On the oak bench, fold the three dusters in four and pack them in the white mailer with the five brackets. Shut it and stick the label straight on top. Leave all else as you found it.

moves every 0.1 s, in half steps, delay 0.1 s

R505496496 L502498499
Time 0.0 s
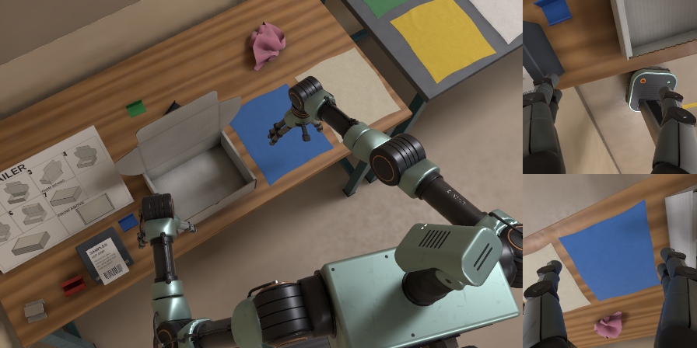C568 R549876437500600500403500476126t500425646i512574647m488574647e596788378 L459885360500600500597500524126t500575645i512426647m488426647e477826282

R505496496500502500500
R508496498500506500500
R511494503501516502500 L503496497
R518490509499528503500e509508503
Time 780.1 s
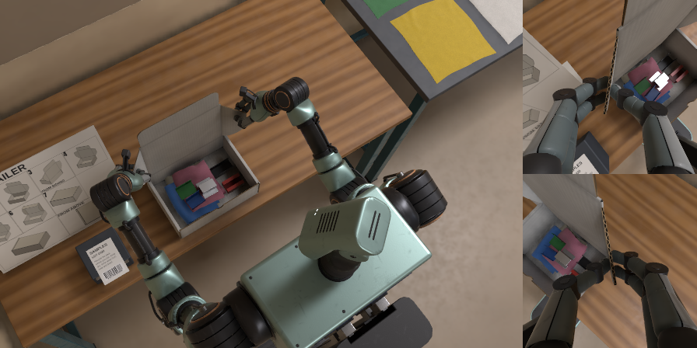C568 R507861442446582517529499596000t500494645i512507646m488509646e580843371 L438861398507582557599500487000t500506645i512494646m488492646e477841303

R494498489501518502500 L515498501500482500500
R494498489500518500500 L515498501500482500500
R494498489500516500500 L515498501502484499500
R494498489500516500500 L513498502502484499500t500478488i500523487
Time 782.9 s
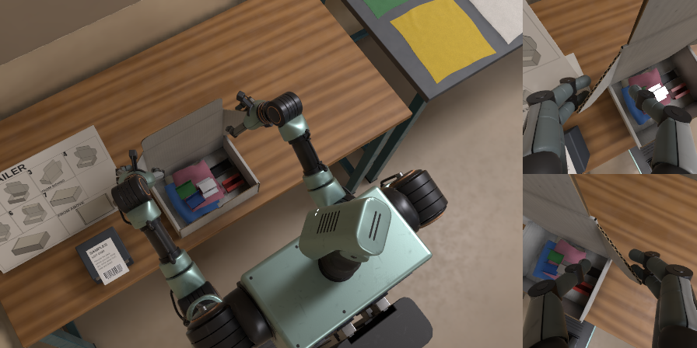C568 R505861439450582528549500587051t500466646i512533647m488534647e574844361 L442861398495582557600500508050t500534646i512467646m488466647e487843304

hold
hold
Rm500498500
R500498500m500498499
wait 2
R501498497
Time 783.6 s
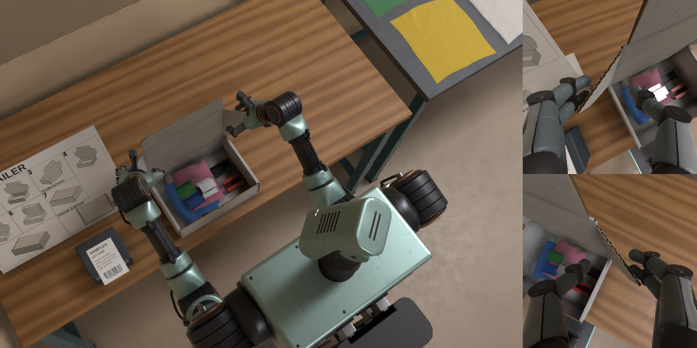C568 R505861440450582528549500587050t500466646i512533647m488532646e574844362 L442861398495582557600500508050t500534646i512467646m488467647e487843304

Rm500499500
hold
R503498497500498500500 L501498497500502500500
R505498496500494500500 L501498496500504500500
R508500498500490500500 L501498491500510500500
R510500497500486500500 L502500487500514500500
R511500496500484500500 L501500485500516500500
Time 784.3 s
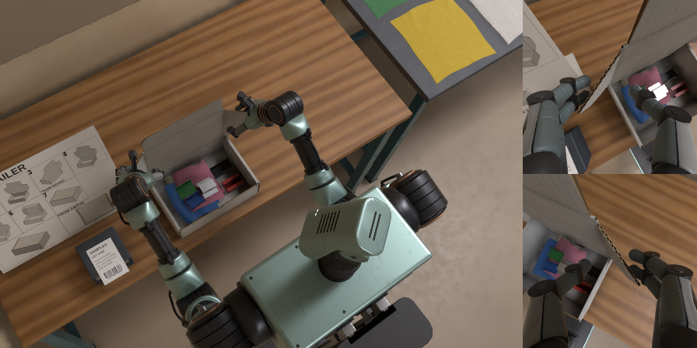C568 R506861439449582526544500590050t500466646i512533647m488532646e577844363 L442861397498582557600500503050t500534646i512467646m488467647e485843303

R513498496500484500500m500501500 L501500485499516498500
R513498496500484500500 L499500485499516498500
R511498496501484502500 L502500487500516500500
R511500494501482502500 L502498487500516500500
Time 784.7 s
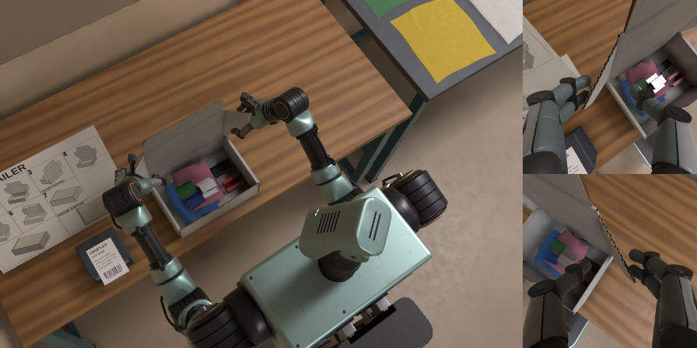C568 R508861439446582520533499594050t500466646i512533647m488533646e582844367 L442861395505582557600500491050t500534646i512467646m488467647e480843300

R513500494500484500500 L504498486500516500500
R513500494500484500500 L502498487500516500500
R513498494500484500500 L502500487500516500500
R513498494500484500500 L502498487500516500500m500501499
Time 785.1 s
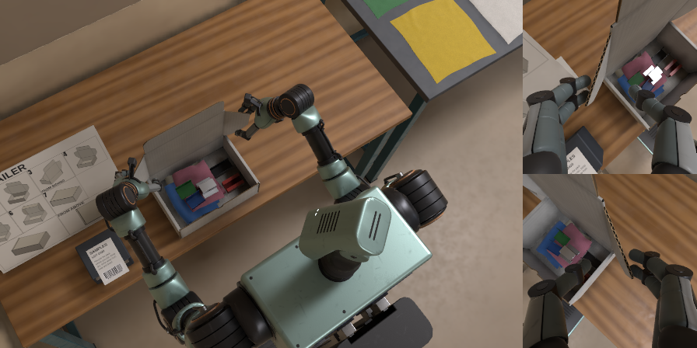C568 R510862438444582514523499597050t500466646i512533647m488533646e585844369 L442862392511582556598500481050t500534646i512467646m488466647e477843298

R510498492500484500500 L502498487500516500500
R510498491500484500500 L504498488502514499500
R510498491498486501500 L504498488502514499500
R509498489498488501500 L506498487500514500500
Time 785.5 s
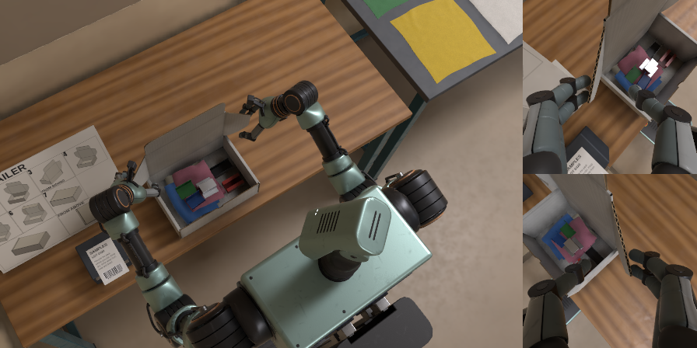C568 R512862436443582506510499599050t500466646i512533647m488534646e589844373 L443862390518582555595500469050t500534646i512467646m488466646e473842296

R507500489501490502500 L510498491500512500500m500502500
R504500488501490502500m500499501 L513498494501508497500
R502498487501490502500m500498501 L513498494502508499500
R502498487501492502500 L513498494502508499500
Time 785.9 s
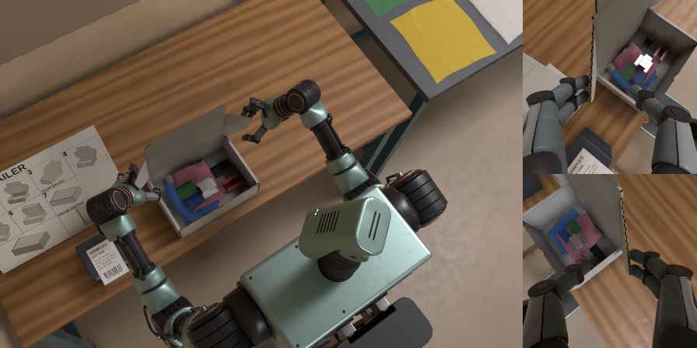C568 R513862434442581502504500600051t500466646i512533647m488534647e590844373 L444862389522582554593500462050t500534646i512467647m488467646e472842295

R499498485501494502500 L513498494502506499500
R499498485499496503500 L513498496502504499500
R499498485m500498499 L513498496m500501501
R499498485501498502500 L514498498502504499500i500502500
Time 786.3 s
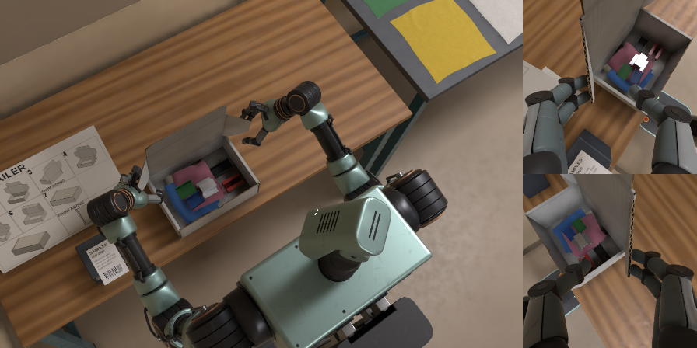C568 R512862432441581500499500600051t500466646i512534647m488533647e591844372 L446862388525581553591500458051t500534646i512466647m488467646e473842294

R498498486501496502500i500498500 L514498498
R498498486 L514498498502502499500i500503500
R498498486499498503500 L514498498502502499500i500504500
R496500487499498503500i500497499 L515500499501504497500
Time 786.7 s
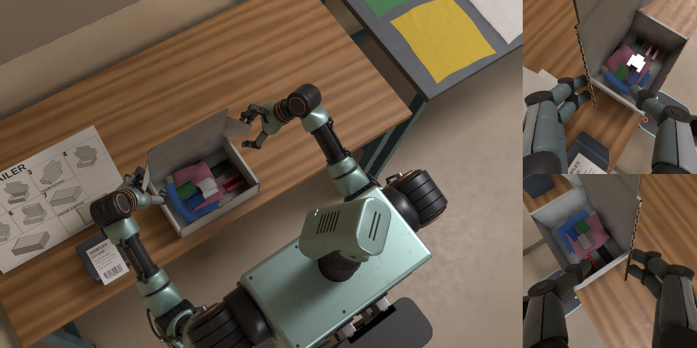C568 R512862429440580499497500600051t500466646i512535647m488532647e591845370 L449862387526580554590500457051t500534646i512465647m488467647e475843293

R496500487 L515500499i500505500m500500499
R494500487501498502500i500496499 L515500501502502499500
R494498489 L513500500i500504499
R497498490501498502500m500500499 L513498500502502499500i500504499
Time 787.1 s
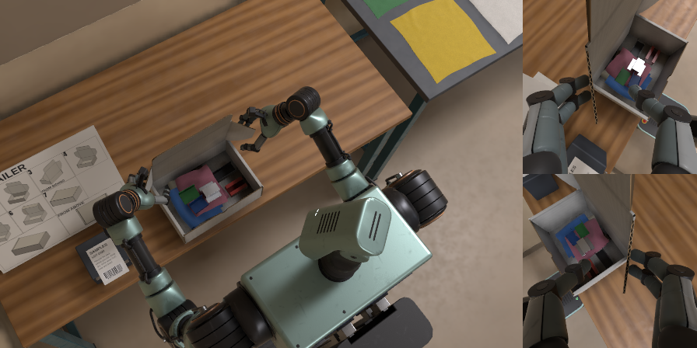C568 R510862427439579498496500600050t500466646i512533646m488532646e590845368 L452862388528579554589500455050t500534646i512467647m488467646e477844294

R498498492i500498500m500500499 L508498499
R498498494500498500500m500499500 L506498500i500502500
Rm500500501 Li500501500
hold
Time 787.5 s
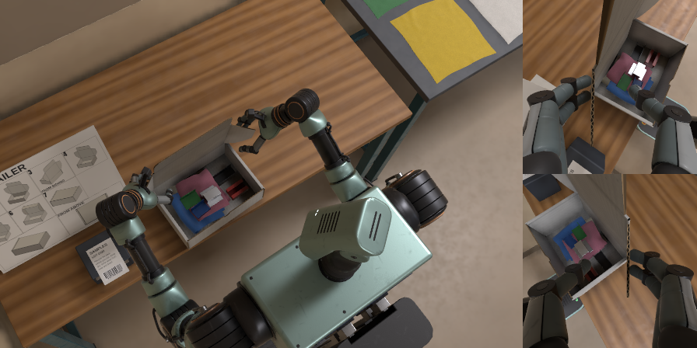C568 R510862426438579497495500600050t500466646i512532646m488533646e589845367 L453862388528579555589500455049t500534646i512469646m488467646e477844294

L501498497
Rm500499500 Li500501500
Rt500505500i500500501 Lt500495500m500499500
R502500499 L499498498i500500501
R503500503502498499500t500505500m500499500 L495498497501500502500t500499500i500501500m500501500
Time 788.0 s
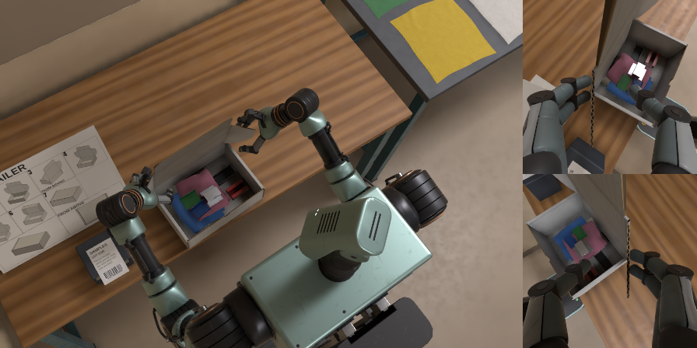C568 R510862426438579497495500600050t500467646i512533646m488534647e589845367 L453862388528579555589500455049t500533646i512468646m488467646e478844294

R502498508503496501500t500504499i500496499m500495499 L491498499t500493498i500507499m500507499
R503498510503496501500t500512496i500488497m500488497 L491498497501500504500t500482494i500516496m500516497
R503498510504496501500t500521492i500481495m500481495 L491498497t500499500i500503500m500502500
R503498510t500520492i500482495m500482495 L491498497503498503500t500500501i500501500m500501500
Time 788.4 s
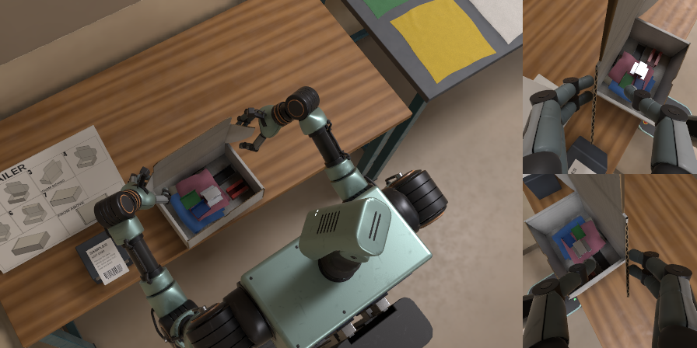C568 R510862427438578497493498600039t500474645i512529646m488530646e590845369 L451862388527579555589501455034t500524644i512474646m488472646e476844294

R503496510504498499500t500490503i500504502m500503502 L491496497t500509503i500495502m500497502
R503496510504496499500i500511504m500510504 L492498494501500504500
R501498510i500513504m500510504 L490498495501500504500
R501500510503498501500i500504501m500504501 L490498495
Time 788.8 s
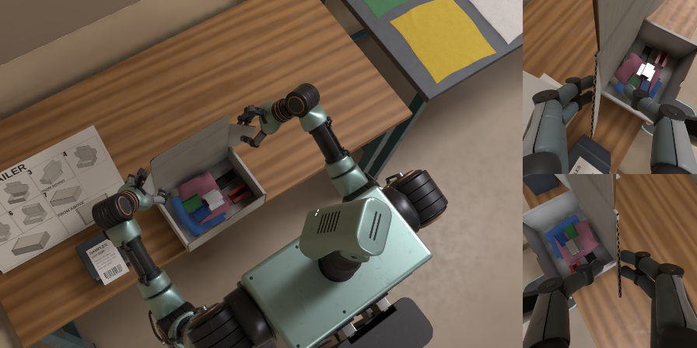C568 R510862430439579497490496599028t500478644i512523646m488523646e590844371 L449862388525579556589503455037t500527645i512473647m488472647e475843292

R504498511503498501500t500498501 L491498497501498502500
R504498511503496501500 L491498497501498504500
R503498510503496501500 L490498495
R503498510 L491498492501500504500
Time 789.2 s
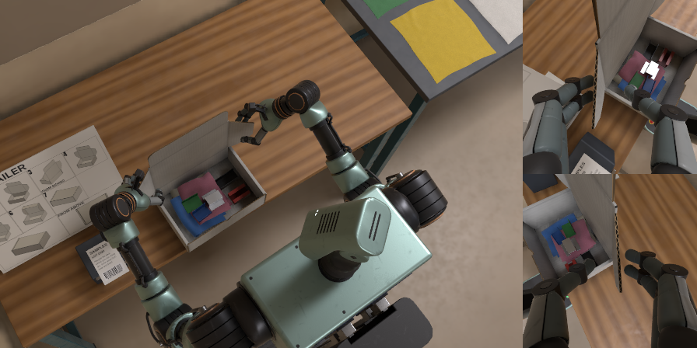C568 R511862433438579497488494599039t500472646i512528647m488527647e591843374 L446862387523579557590506456038t500528646i512473647m488473647e473843291

R503498510504498499500 L491498492
R501498510504498499500 L491498492
R501498510503498501500 L490498495503500501500
R503498510503496501500 L490498495503500503500
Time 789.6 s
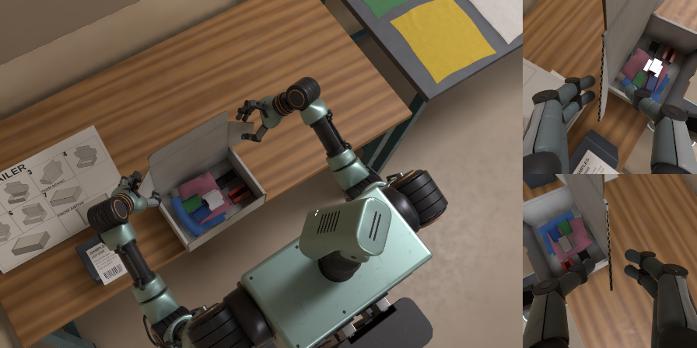C568 R511862435439579498486492599039t500472646i512528647m488527647e591843375 L444862386522579557590507456038t500528646i512473647m488473647e472843290

R504498507 L494498494
R502498506 L498498494
hold
hold
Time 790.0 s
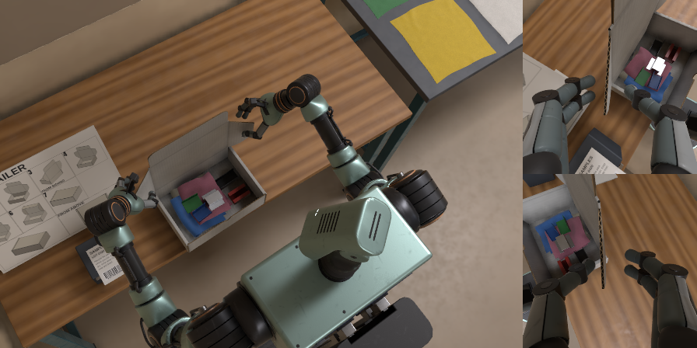C568 R511862437438579497485491598039t500472646i512528647m488527647e591842377 L442862385521579558589509456038t500528646i512473647m488473647e471843288

hold
R503498497t500505500i500494500m500495500 L499498498t500495500i500506500m500506500
R504498494 L499498498498500501500
R506496494499500498500t500505500m500495500 L499496498497502499500t500495500i500506500m500506500
R506496494497500497500t500505500i500494500m500495500 L501496497495504497500t500495500i500506500m500506500
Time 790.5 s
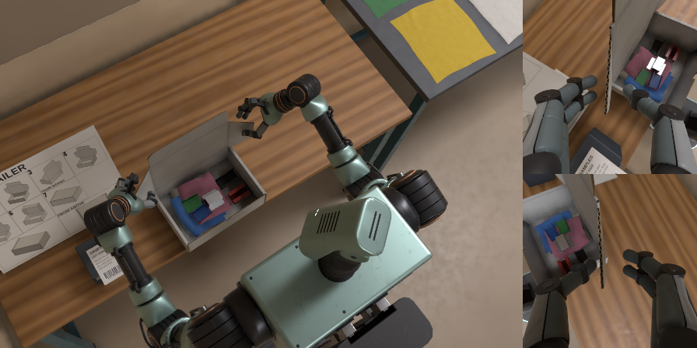C568 R511862437438579498485491598032t500475646i512524647m488524647e591842377 L442862385521579558589509456031t500525646i512477647m488476647e470843288

R508496491496500495500t500505500i500494500m500495500 L499496498495504497500t500495500i500506500m500506500
R508496491496500495500t500505500i500494500m500495500 L499496498497504497500t500495500i500506500m500506500
R506496494497498497500t500505500i500494500m500495500 L499498498497504499500t500495500i500506500m500506500
Rt500505500i500494500m500495500 L499498498t500495500i500506500m500506500
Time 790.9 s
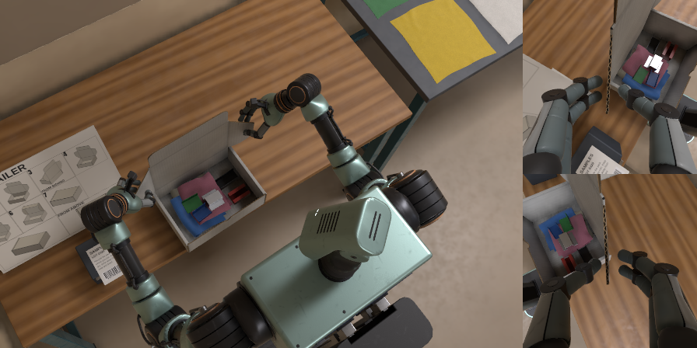C568 R513862435441580496485494599021t500481646i512518647m488519647e591842377 L442862385524580555588506453019t500519645i512483647m488483647e469842290

R503498497t500505500i500494500m500495500 Lt500495500i500506500m500506500
Rt500505500i500494500m500495500 Lt500495500i500506500m500506500
Rt500505500i500494500m500495500 Lt500495500i500506500m500506500
Rt500505500i500494500m500495500 Lt500495500i500506500m500506500
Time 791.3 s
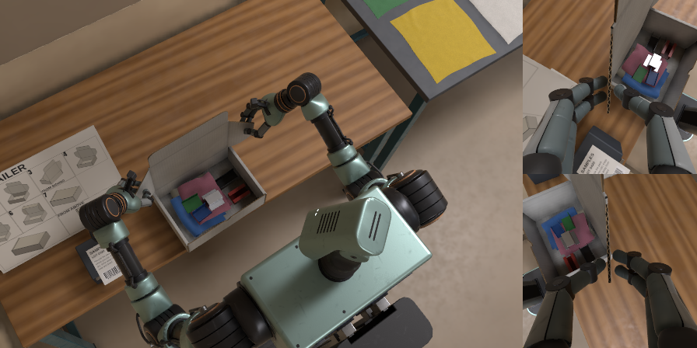C568 R513861435441581494484495599009t500487646i512511647m488513647e591842378 L442862385524581554588505453006t500513645i512490647m488490647e468841291

Rt500505500i500495500m500495500 Lt500495500i500501499
Rt500501500i500498499m500495500 Lt500499500i500503499m500502499
Rt500502499i500497498m500499499 Lt500490494i500510495m500509495
Rt500511494i500489495m500493496 Lt500480488i500518491m500517491
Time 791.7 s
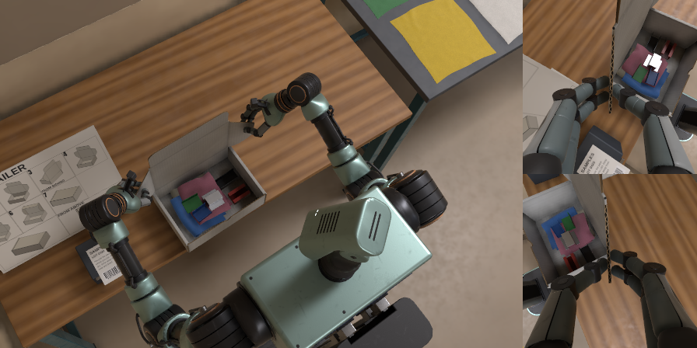C568 R513861435441581495484495599001t500490646i512508648m488508647e591842378 L442861385524581554588505453000t500510646i512492647m488493648e468841290

Rt500521488i500482491m500486492 Lt500474484i500522488m500521488
Rt500527484i500478488m500481490 Lt500475485i500521489
Lm500520489
Rt500525485
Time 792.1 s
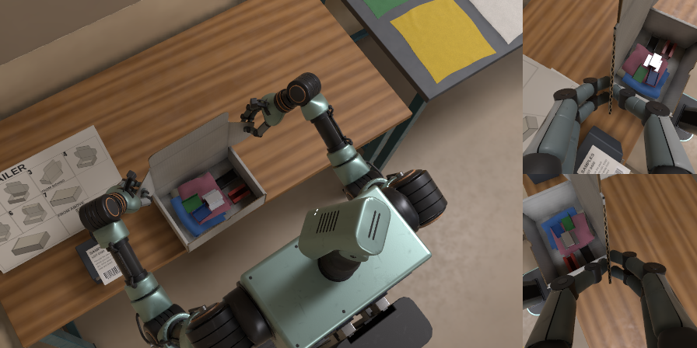C568 R513862435441581494484495599000t500492645i512506647m488507646e591842377 L442862385524581554588505453000t500508645i512494646m488494646e469841290

hold
hold
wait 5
L502496499499500498500
R500498500500502500500 L503496501
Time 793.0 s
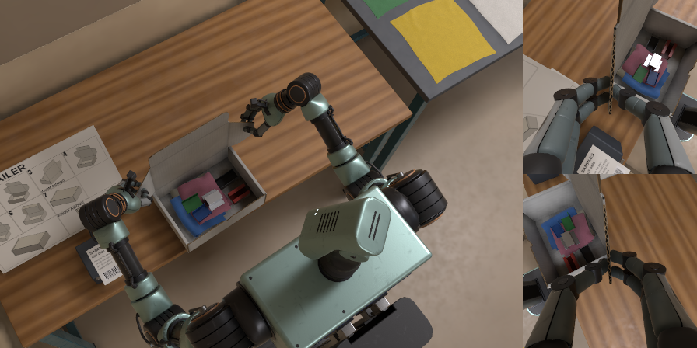C568 R513862435441581495484495599000t500492645i512506647m488507646e591842377 L442862385524581554588505453000t500508645i512494646m488494646e469841290

R499498503498504501500 L501496504
R497496505498504501500 L500496506500498500500
R496496508500506500500 L499496511500496500500
R497496509500506500500 L499498511
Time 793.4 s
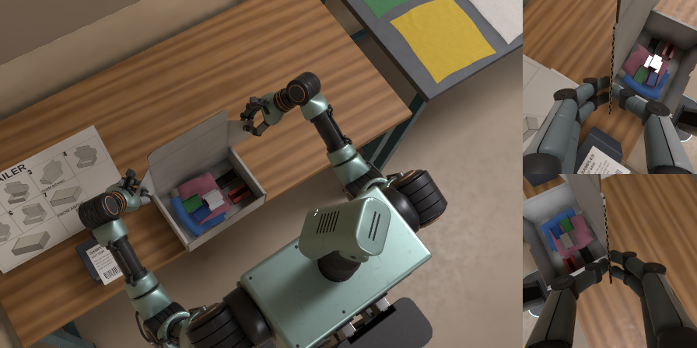C568 R512861436441581496487496599000t500493645i512506647m488507645e590842378 L441861387524581554589504454000t500508644i512494646m488495646e469841292

R496498508500504500500 L501498510500498500500
R494498508501504502500 L501498510499498498500
R494498508499506503500 L499498511499496498500
R494498508498508501500 L500498513500496500500
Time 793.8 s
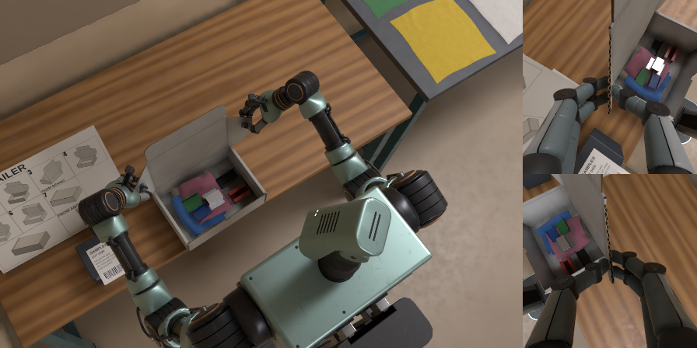C568 R511861438441580498490495599000t500493644i512506647m488507645e590841379 L441861389524581554589504455000t500508644i512494647m488495646e469841294

R494498508500508500500 L502498512500496500500
R494500506500508500500 L502498512502496499500
R494500506499508503500 L501500510502494499500
R494500506499510503500 L502500512500494500500
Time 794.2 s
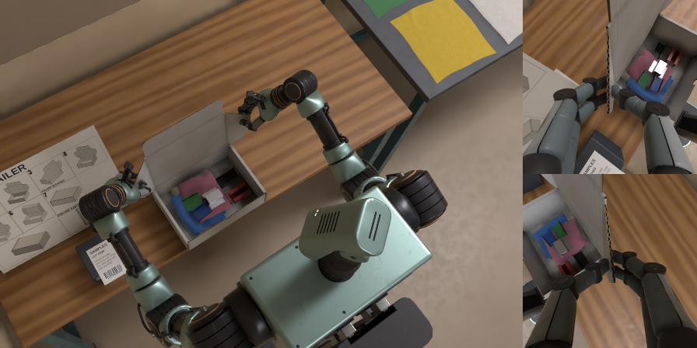C568 R510861440441581501496496600000t500493644i512506647m488507645e588841379 L440861391521581555591504459000t500508644i512493647m488495646e469841297

R494500508500510500500 L502500512499494498500
R494500508500510500500 L501500515501494497500
R494500508501508502500 L501500515502494499500
R494500506499510503500t500523486i500477488 L502500514500494500500t500477486i500523488m500518491
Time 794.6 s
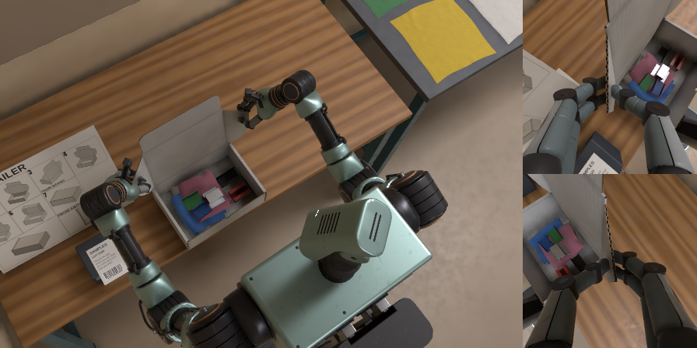C568 R509861442441581504502496600000t500493644i512506647m488507646e587841379 L439861393520581556593503463000t500508644i512493647m488495646e470840299

R495500504499510503500 L504500511500494500500
R495500504498512501500 L504502511502492499500
R495502504500512500500 L504502513502490499500
R492502502501514502500 L504502513501488497500
